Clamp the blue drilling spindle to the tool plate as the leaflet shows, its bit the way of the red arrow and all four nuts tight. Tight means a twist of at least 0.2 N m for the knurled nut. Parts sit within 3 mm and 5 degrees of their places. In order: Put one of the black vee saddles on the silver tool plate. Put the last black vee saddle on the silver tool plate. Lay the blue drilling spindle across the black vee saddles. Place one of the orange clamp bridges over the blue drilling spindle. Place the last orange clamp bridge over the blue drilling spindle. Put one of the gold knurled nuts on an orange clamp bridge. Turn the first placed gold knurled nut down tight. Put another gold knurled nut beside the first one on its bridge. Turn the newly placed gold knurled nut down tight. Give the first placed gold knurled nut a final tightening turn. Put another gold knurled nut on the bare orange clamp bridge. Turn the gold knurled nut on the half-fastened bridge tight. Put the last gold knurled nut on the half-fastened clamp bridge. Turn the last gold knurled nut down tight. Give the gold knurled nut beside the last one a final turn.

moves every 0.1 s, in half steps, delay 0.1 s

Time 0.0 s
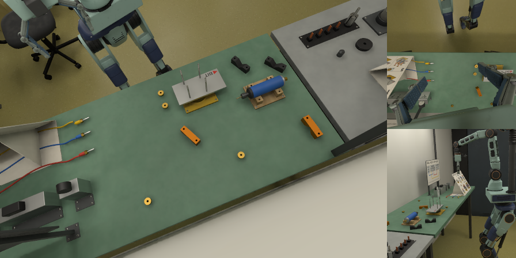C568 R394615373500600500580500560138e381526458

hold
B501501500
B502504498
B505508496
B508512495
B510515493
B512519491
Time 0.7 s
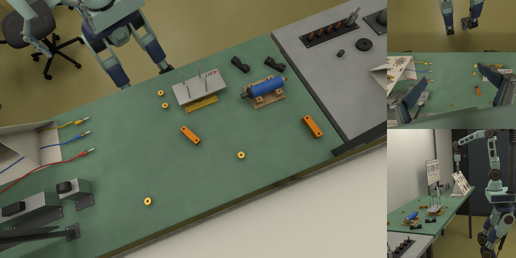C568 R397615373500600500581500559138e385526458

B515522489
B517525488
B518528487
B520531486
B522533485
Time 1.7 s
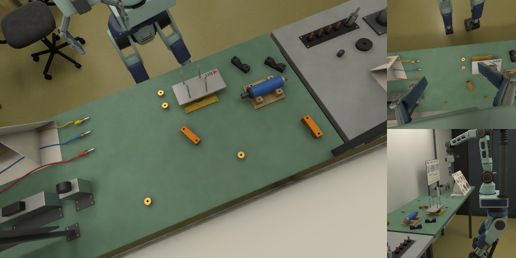C568 R424615372500600500586500551138e421526458

B526538482
B525538482
B524537483
B524536483
B523534484
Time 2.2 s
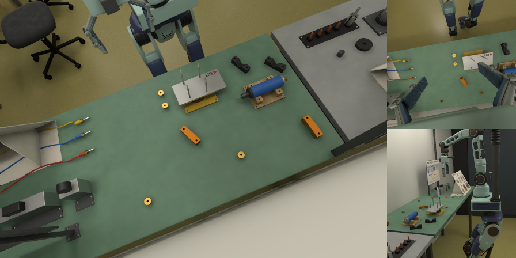C568 R442615370500600500589500545138e444526456

B522533485
B520530486
B518528487
B516525488
B515522490
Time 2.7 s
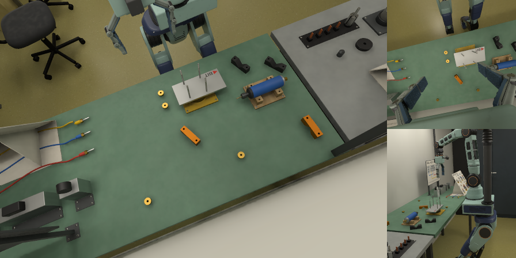C568 R457615367500600500592500540138e464526453

B513518492
B510515493
B507512494
B504508497
hold
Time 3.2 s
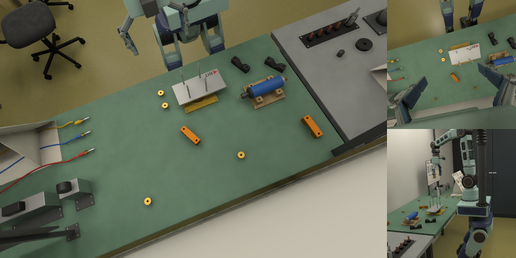C568 R465615365500600500593500537138e475526451

hold
hold
hold
hold
hold
R511508506500500500466
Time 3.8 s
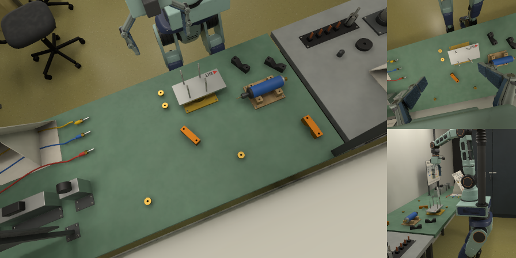C568 R465615365500600500593500537138e475526451

R525518513500502500500
R543530523500510500500
R557540530500518500500
R572550538500530500500
R580558543500542500500
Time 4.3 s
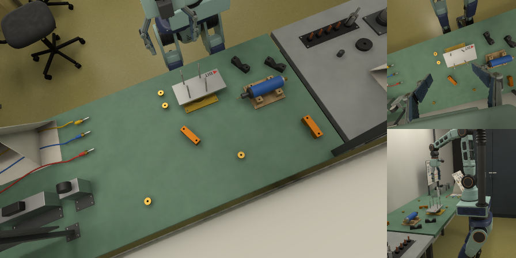C568 R474622370500600500595500530106e475526454

R585562547500548500500e492500510
R589562548500550500500
R593564549501550498500
R589564550501550498500
R587562547499548497500
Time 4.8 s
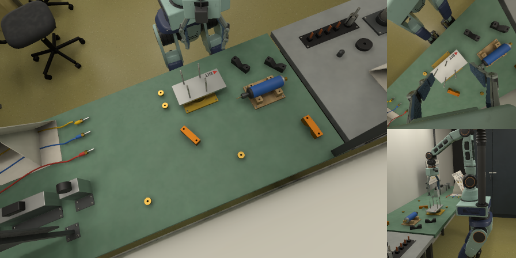C568 R497638382499600500599501487104e475526456

R587562547499548497500
R586566545501550498500
R580572543501550498500
R568582536499546497500
R554590527499542497500e575518456
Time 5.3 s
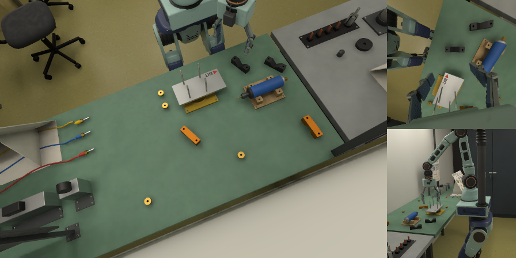C568 R520656395499600500583501444104e485527449

R534588518501530498500
R518576508501516498500
R506554502
R500536500499502497500
R500518500
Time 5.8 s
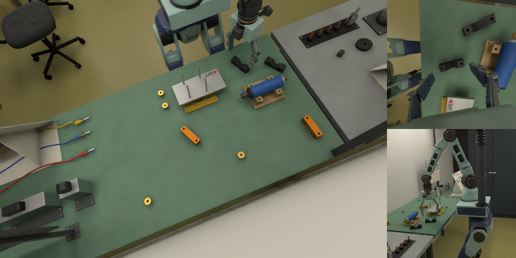C568 R529677399499600500568501427104e502533437

hold
hold
R502508501
R504520501501500498500
R504532501
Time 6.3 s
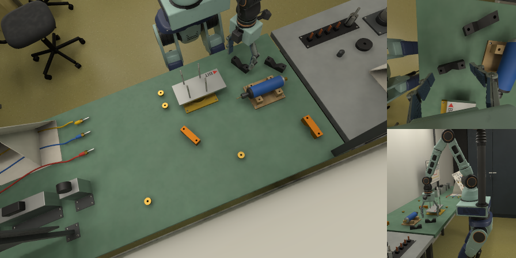C568 R529681400500600500568500427104e504534435

R502534501
R502528501
R502520501
R500510500
hold
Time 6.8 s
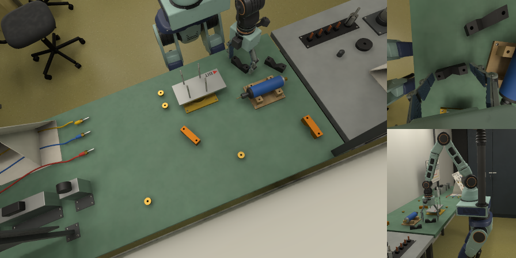C568 R530688400500600500568500427104e509538430

hold
hold
R500500500500500500460
R500500500500500500460
R500500500500500500460
R500500500500500500460
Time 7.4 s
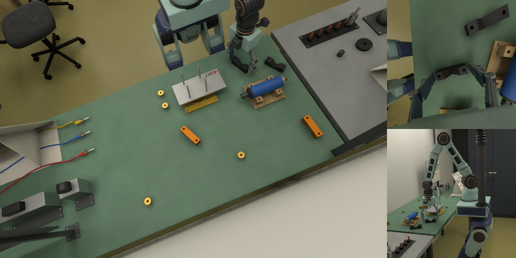C568 R530688400501600500568500427094e509538429

R500500500500500500490
R500500500500500500490
R500500500500500500490
hold
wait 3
R500486500
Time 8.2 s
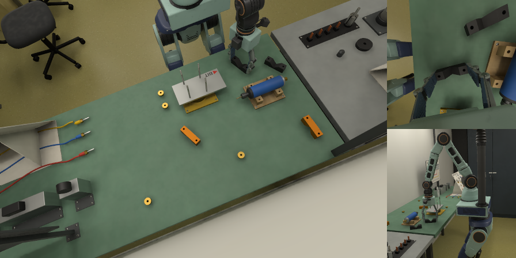C568 R530688400501600500568500427085e509538429

R499468497
R492448493500504500500
R481432487500510500500
R462426474499514502500
R442426459501518503500
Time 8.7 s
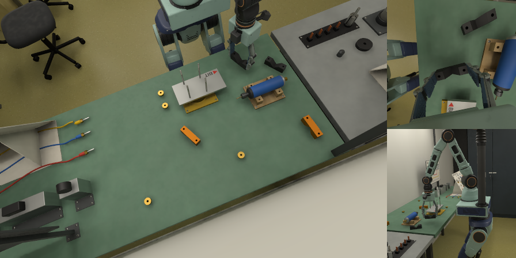C568 R528678398501600500565499424085e502533436

R428432450502520501500
R423438446500522500500
R422440445499522502500
R422440443501522503500
R424442444501520503500
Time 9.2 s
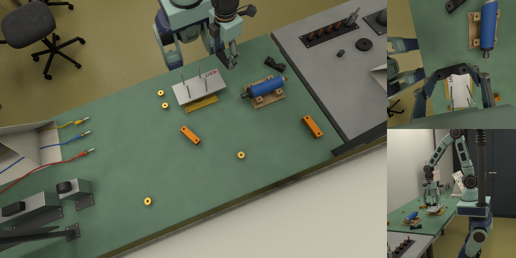C568 R509659386501600500550499414085e487528444

R427448447499518502500
R437464455499514502500
R449482463499510502500
R471506479
R490518492
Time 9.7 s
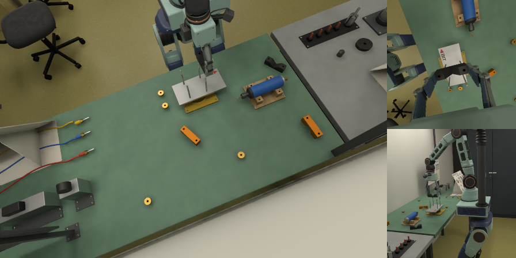C568 R491648373501600500537500407085e483528444

R498516499
hold
hold
hold
hold
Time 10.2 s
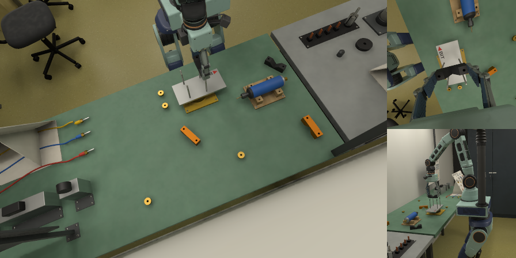C568 R490651372500600500537500407085e484528442

hold
R503500499
hold
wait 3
R500504500
R500508500
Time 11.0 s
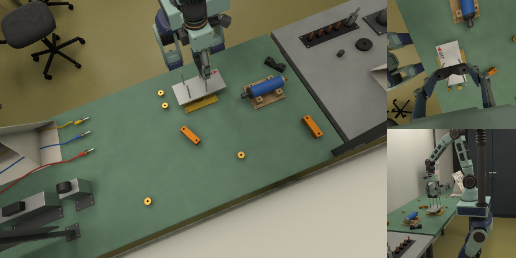C568 R490651372500600500537500407085e484528442

R500512500
R499512502
R499510502
R500510500
R501512498
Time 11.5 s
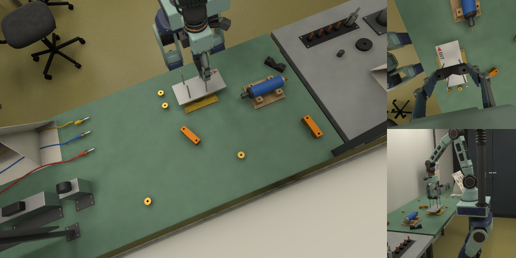C568 R490654372500600500537500407085e485528440

R500512500
R500510500
R500510500
R500510500
R500510500
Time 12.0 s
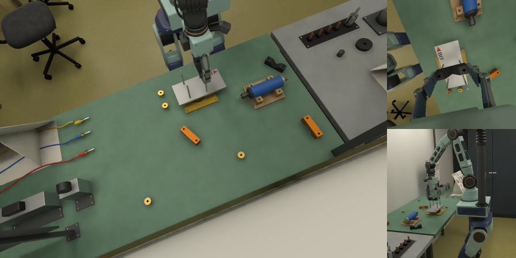C568 R490657372500600500537500407085e486529438

R502510501
R502510501
R500508500
hold
hold
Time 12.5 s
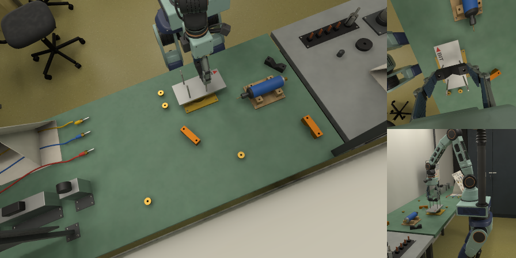C568 R490658372500600500536500407085e487529437

R502520501500500500500
R502534501
R502550501
R502566501
R501550498
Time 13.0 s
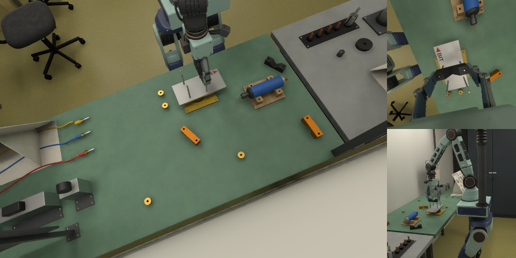C568 R490663372500600500536500407085e489531434

R500536500
R500534500
R501532498
R500520500
R500512500
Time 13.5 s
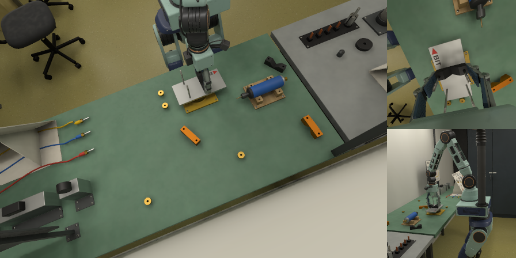C568 R490674372500600500536500407085e492534425

hold
hold
hold
R500500500500500500515
hold
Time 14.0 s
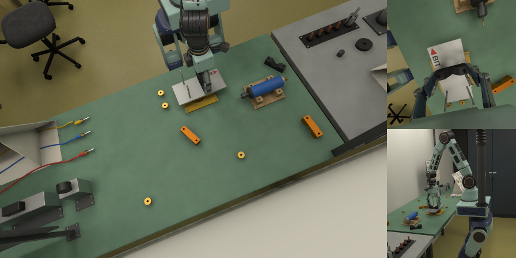C568 R490676372500600500536500407085e493535424

hold
hold
hold
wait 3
R500482500500500500504
R500462500
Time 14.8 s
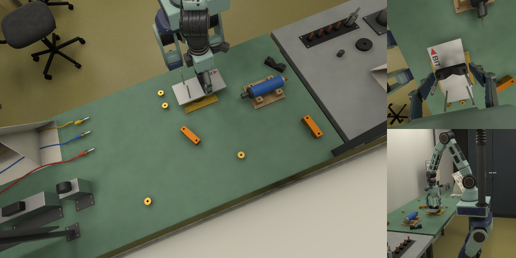C568 R490676372500600500536500407100e493535424

R500434500
R504414501
R521408507
R543416515502496501500
R578458525502486501500
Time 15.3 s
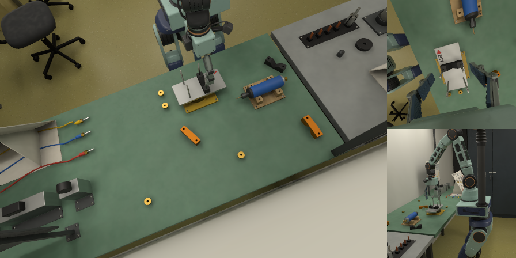C568 R493655373501600499537499407104e487529438

R605506534502478501500
R620530539500476500500
R623530541501474498500
R619528541501474498500
R622530540501474498500
